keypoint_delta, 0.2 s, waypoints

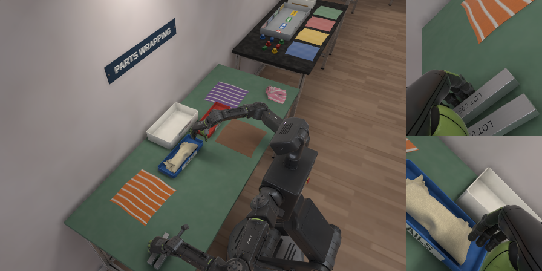R -46 1269 1172, -1 100 0, -93 0 37, 59, tips 8 -1 124, 21 72 125, 4 72 125, -13 72 122, -28 70 110. L -213 1389 558, 0 100 -1, 86 -1 -51, 67, tips 15 -7 124, 21 -88 125, 4 -90 125, -12 -86 122, -28 -83 109. Base. Camera 1407, -1 73 69, 100 1 0

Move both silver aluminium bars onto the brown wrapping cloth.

R500500500496500502504500498t500500500i500500500m500499500r500500500l500500500 L500500500496500502504500498t500494500i500503500m500503500r500502500l500499501
